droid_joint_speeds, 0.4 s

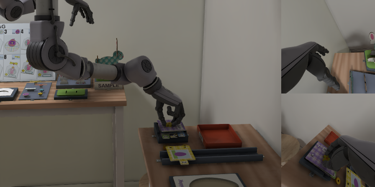R joints -16 8 90 -20 -45 49, 369 -375 56, 0 0 -100, 83 -56 0, 17, tips 15 31 124, 22 63 125, 5 62 125, -12 41 59, -27 39 53. L joints 23 23 88 24 -74 -1, 593 424 282, 0 0 -100, -100 0 0, 96, tips 15 12 123, 26 -105 124, 5 -106 125, -16 -106 122, -40 -102 103. Torso joints 731. Base. Camera -656 -1325 609, 65 69 -31, 73 -68 0

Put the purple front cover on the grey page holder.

[-0.02, 0.01, 0.12, 0.05, -0.09, -0.06, 0.98, 0.000, 0.000, 0.000, 0.000, 0.000, 0.000, 0.000, 0.000, 0.000, 0.000, 0.000, 0.000, 0.000, 0.000, 0.000, 0.00, 0.00, 0.00, 0.00, 0.00, 0.00, 0.00, 0.000, 0.000, 0.000, 0.000, 0.000, 0.000, 0.000, 0.000, 0.000, 0.000, 0.000, 0.000, 0.000, 0.000, 0.000, 0.000, 0.000, 0.000, 0.000]
